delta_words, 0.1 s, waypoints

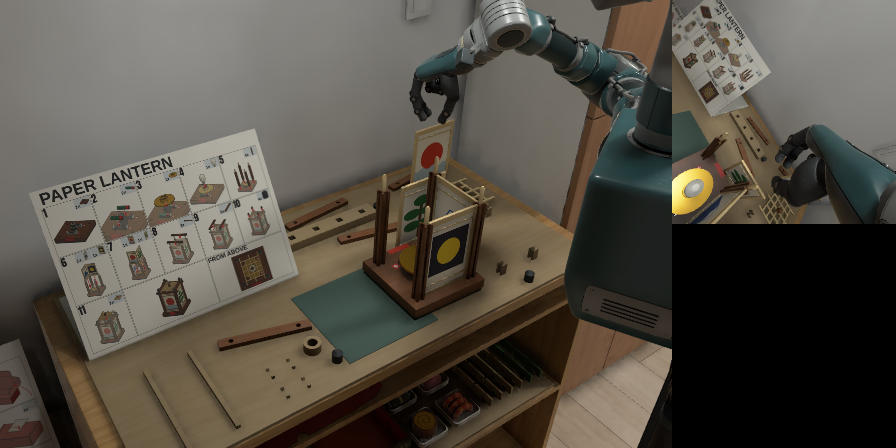R 178 545 1109, 4 99 9, -83 -2 55, 18, tips 15 31 124, 24 64 125, 6 63 125, -10 40 66, -21 39 59. Base. Camera 881, 0 58 82, 100 0 0

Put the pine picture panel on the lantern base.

R left 20 down 57 away 7 tipaway 1 cw 12 tipright 1 close 1t500500500i500499500m500500500r500500500l501500500 B500500500
